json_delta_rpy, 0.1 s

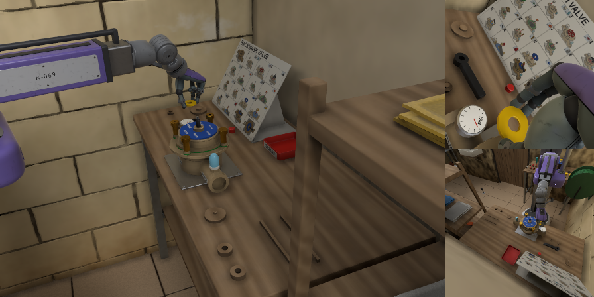R 677 35 190, 0 1 -100, 95 32 0, 37, tips 15 19 122, 24 71 123, 6 70 123, -8 28 65, -17 30 57. Base. Camera 93 -1048 694, 48 73 -49, 83 -56 -4

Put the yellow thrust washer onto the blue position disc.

{"arm": {"position": {"x": -7.2, "y": -21.8, "z": 9.1}, "rotation": {"roll": 0.2, "pitch": 0.1, "yaw": -1.9}, "grip": 0.23}}
